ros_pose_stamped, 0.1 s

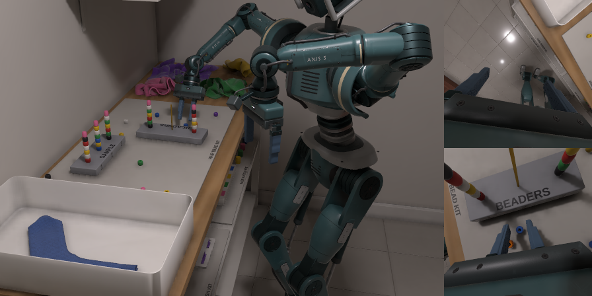R 353 -408 54, 34 38 -86, 75 -67 1, 33. L 428 311 278, 0 0 -100, 0 -100 0, 110. Base. Camera 942 1213 805, -37 -81 -46, -91 41 1
right_pose: {position: {x: 0.3534, y: -0.4082, z: 0.0536}, orientation: {x: -0.880, y: -0.395, z: -0.241, w: 0.105}}
right_gripper: {position: 0.0328}
left_pose: {position: {x: 0.4277, y: 0.3112, z: 0.2777}, orientation: {x: -1.000, y: 0.000, z: 0.000, w: 0.000}}
left_gripper: {position: 0.1100}
base: {forward: 0.0000, left: 0.0000, turn_left: 0.000}

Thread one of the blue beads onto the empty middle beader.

right_pose: {position: {x: 0.3534, y: -0.4082, z: 0.0487}, orientation: {x: -0.880, y: -0.395, z: -0.241, w: 0.104}}
